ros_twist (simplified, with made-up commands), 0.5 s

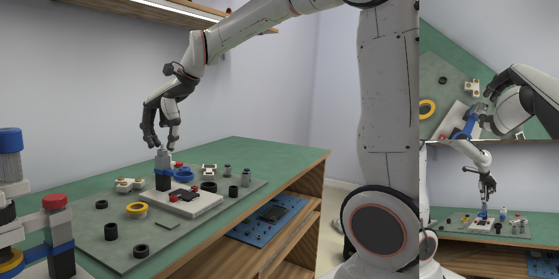R 643 97 171, 0 1 -100, 95 31 0, 43, tips 21 34 176, 34 99 178, 9 99 178, -14 57 94, -30 56 84. Base. Camera -117 462 359, 80 -56 -21, -57 -82 1

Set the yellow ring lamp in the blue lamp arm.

twist: {linear: {x: -0.072, y: 0.099, z: 0.003}, angular: {x: 0.00, y: 0.00, z: 0.49}}
gripper: {position: 0.060}
thumb: {thumb_x: -0.001, thumb_y: -0.008, thumb_z: 0.000}
index: {index_x: 0.000, index_y: 0.010, index_z: 0.000}
middle: {middle_x: 0.000, middle_y: 0.009, middle_z: 0.000}
ring: {ring_x: 0.000, ring_y: 0.000, ring_z: 0.000}
little: {little_x: 0.000, little_y: 0.000, little_z: 0.000}
cmd_vel: {linear: {x: 0.000, y: 0.000}, angular: {z: 0.000}}
